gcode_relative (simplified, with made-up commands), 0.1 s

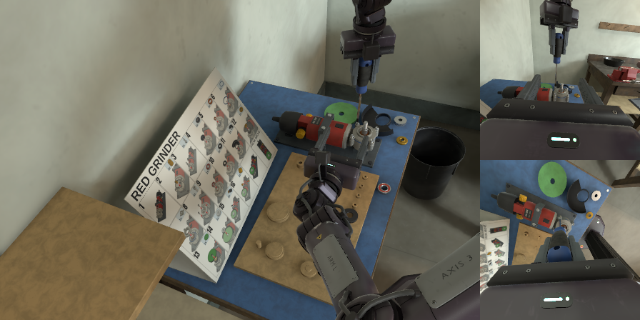R 421 -225 226, -3 5 -100, -88 -47 0, 33. L 412 -54 192, 0 -100 0, -100 0 0, 75. Base. Camera 269 607 898, 36 -55 -75, -90 -43 -12

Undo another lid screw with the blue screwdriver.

T1 G91 G1 X0.4 Y0.2 Z0.2 A0.1 B0.0 C-12.7 S0.4
